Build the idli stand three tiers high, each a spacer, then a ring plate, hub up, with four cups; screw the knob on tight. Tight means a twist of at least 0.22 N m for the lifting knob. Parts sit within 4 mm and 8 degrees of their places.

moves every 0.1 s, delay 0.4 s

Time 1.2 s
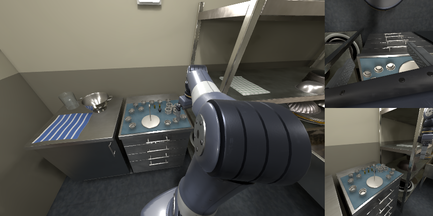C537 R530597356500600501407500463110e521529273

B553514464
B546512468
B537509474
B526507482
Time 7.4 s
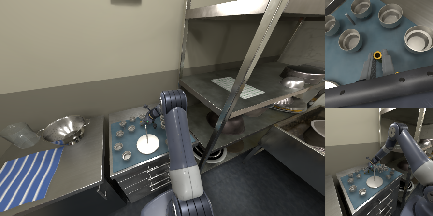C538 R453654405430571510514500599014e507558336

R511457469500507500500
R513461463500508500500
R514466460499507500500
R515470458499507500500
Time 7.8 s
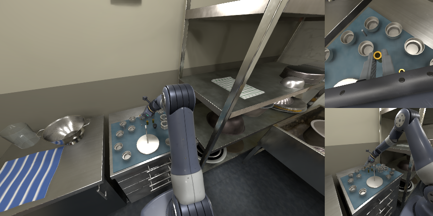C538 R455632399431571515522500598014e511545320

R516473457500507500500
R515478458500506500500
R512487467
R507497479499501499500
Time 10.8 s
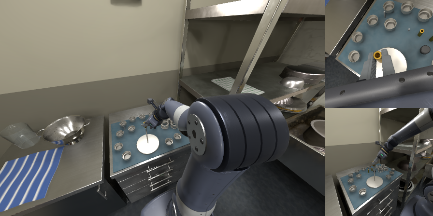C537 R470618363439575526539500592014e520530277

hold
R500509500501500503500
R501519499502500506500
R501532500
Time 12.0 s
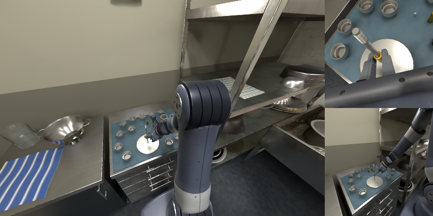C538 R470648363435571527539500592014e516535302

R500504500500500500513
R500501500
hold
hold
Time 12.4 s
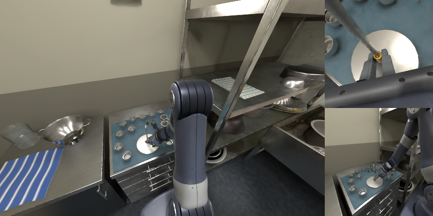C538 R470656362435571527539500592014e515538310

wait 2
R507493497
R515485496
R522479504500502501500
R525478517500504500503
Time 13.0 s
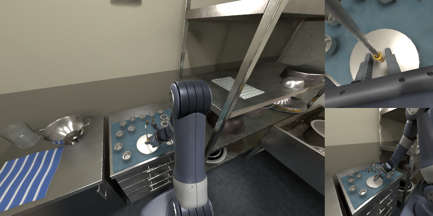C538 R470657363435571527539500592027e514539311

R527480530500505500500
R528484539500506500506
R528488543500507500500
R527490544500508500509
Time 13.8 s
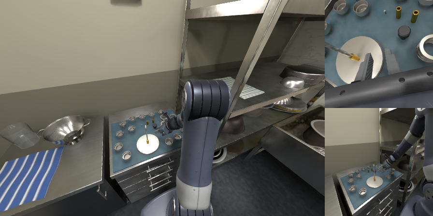C538 R489644381438571535549501587034e523537308

R524504543500507500500
R522510537500506499500
R515514524501504499500
R507514512501502500500
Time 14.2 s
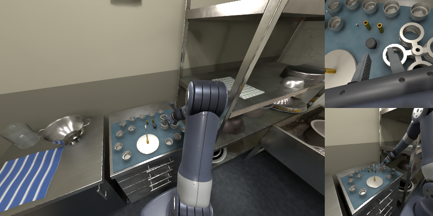C538 R501641401443571542560501580036e527542317

R502508504
hold
R500499499
hold
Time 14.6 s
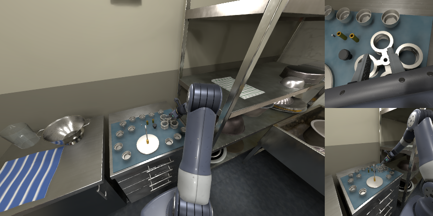C538 R509646414446571546565500576036e530549326

hold
hold
R500499499
R500499498
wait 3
R501506499
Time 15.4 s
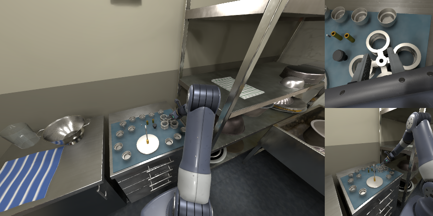C538 R509647415447571546566500575036e530549326

R501513499
R501514499
R501511499
R501506499
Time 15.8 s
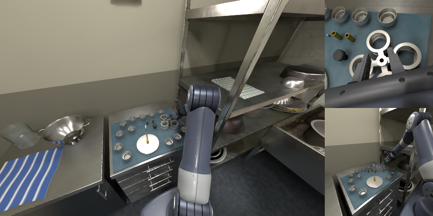C538 R509648415447571546566500575036e530549327

hold
hold
R500499499500501500480
hold
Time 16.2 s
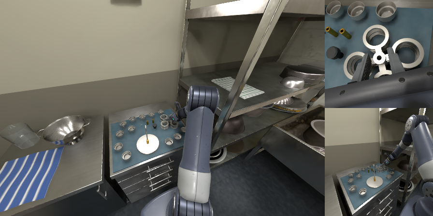C538 R509653415447571546566500575036e531552329

hold
hold
hold
hold
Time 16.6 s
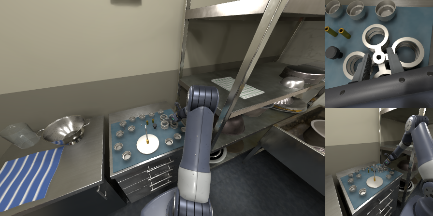C538 R509653415447571547566500575026e531551329

R500488499
R499474499500499500500
R496460495500498500500
R493453490500497500500
R488452482500495500500
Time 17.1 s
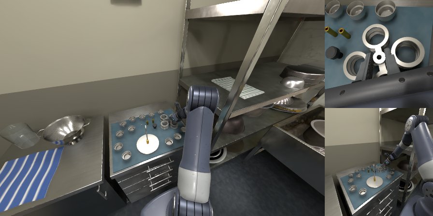C538 R509652415447571547566500575025e531551328

R483457476500494500500
R479462471500494501500
R476466468500493501500
R474470465500493500500
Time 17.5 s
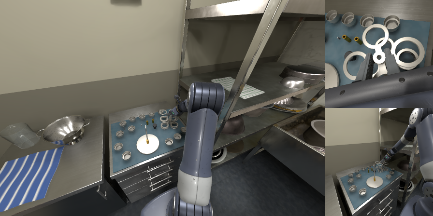C538 R506633410445571544563500578025e528542317

R472474463500493500500
R470478460500493500500
R470482459500493501500
R470488459500493501500
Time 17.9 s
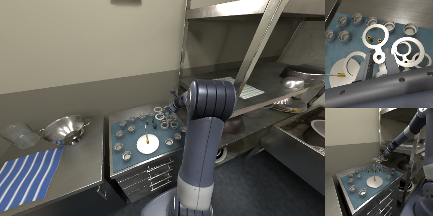C538 R496618397441571539555500583025e524535302

R469493458500493500500
R471499460500494500500
R473503463500495500500
R481507474500496501500
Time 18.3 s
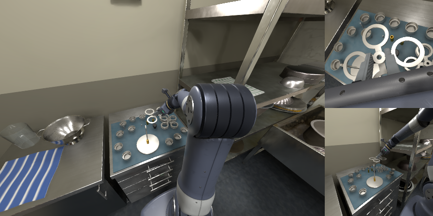C538 R483611379437571533546500589025e521530286

R489508484
R495505493
hold
hold
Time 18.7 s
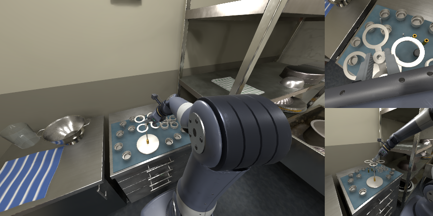C537 R471612364435571528539500592025e520529276

hold
hold
R501500500
R501500501
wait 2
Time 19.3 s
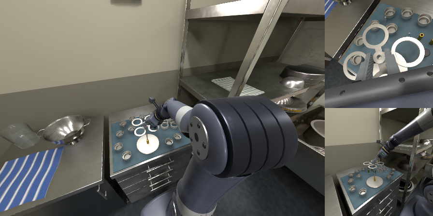C538 R470614363435570528539500592025e520529275

hold
R501502499499500497500
R501504499498500495500
R500506500498500496500
R500508500
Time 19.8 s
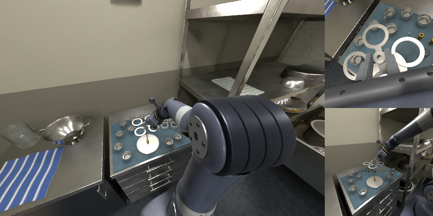C538 R470614363435570528539500592025e520529275

R500510500
R500510500
R499510500
R499509500
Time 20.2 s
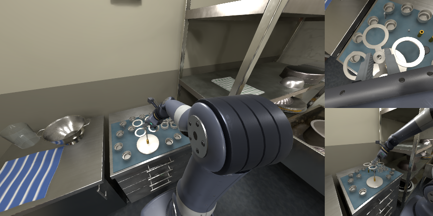C538 R470616363439575526539500592025e520529277

R499506500
hold
hold
R500508500502500503500
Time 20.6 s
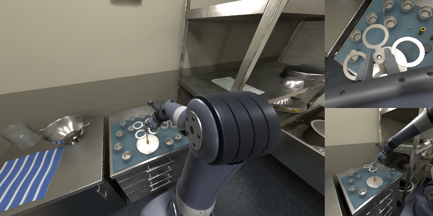C537 R470621363439575526539500592025e519530280

R501519499502500506500
R501532499
R501540499501500501500
R501541499
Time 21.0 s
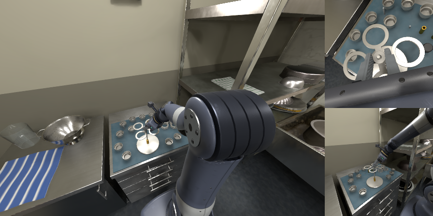C537 R470622363438574526539500592025e519530281

R501539499500501500500
R501528500
R501519499
R501510499
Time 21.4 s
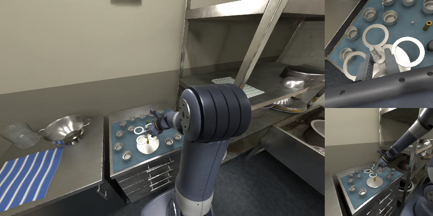C538 R470637363435571528539500592025e517532294

R500506499500500500512
R500502500
hold
R501500500
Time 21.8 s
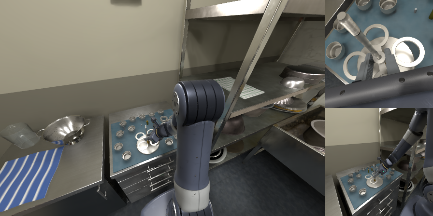C538 R470649362435571528540500592025e516535303

hold
hold
hold
R508491496
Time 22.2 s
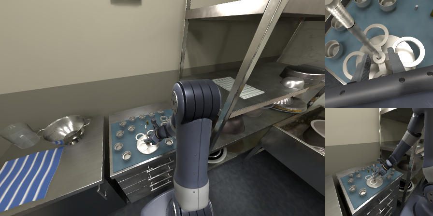C538 R470650363435571528540500592037e516536304

R517484493500498499506
R525486493497492492500
R531493495494486484516
R535499497494483479500
R538503499494482476512
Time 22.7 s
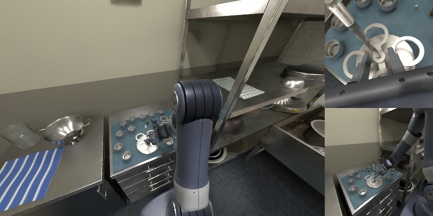C538 R473647361435571528539500592037e518534299

R538506502496481474500
R537508504498480474505
R536510505500481475500
R535513505501482476500
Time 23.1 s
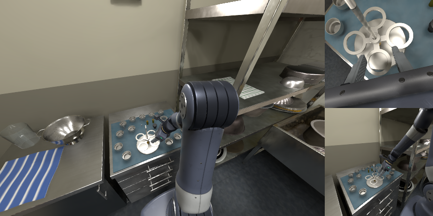C538 R486645360450586510519500598058e519533297

R527514504502485482500
R516513503502491489500
R508509502501495494500
hold
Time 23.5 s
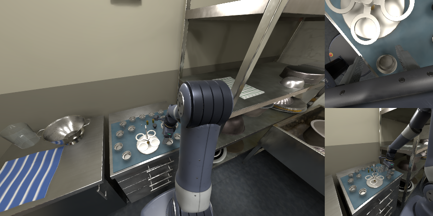C538 R502649361485599499491500600068e518534301

R500500500500500499500
R500500499
hold
hold
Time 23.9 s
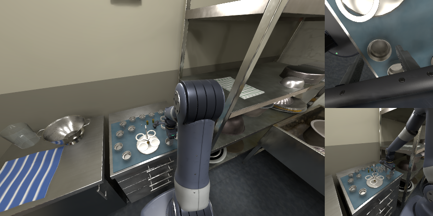C538 R508653363499600500479500598068e517535303

hold
R500507500
R500514500500500500497
R500515500
R500512500
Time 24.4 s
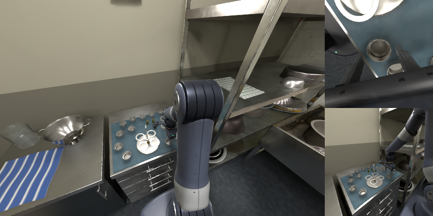C538 R508654363500600500479500598068e517535303

R501507500
hold
hold
R500500499500500500479
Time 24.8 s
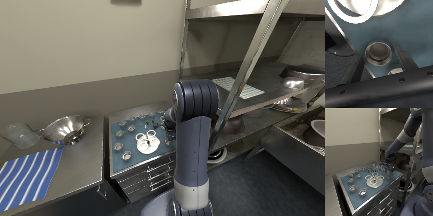C538 R508659363500600499479501598065e516537308

hold
hold
R500499500
hold
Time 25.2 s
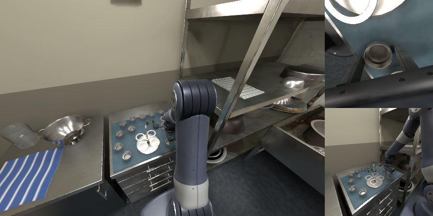C538 R508660363500600500479500598065e516538309

hold
R501500500500500500490
hold
hold
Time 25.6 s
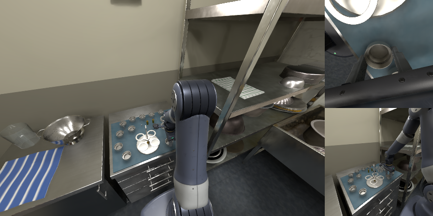C538 R508660363500600500479500598051e516538309

R500499499
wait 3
R500489500
R497477499
R488467496
R478463494
R469466492
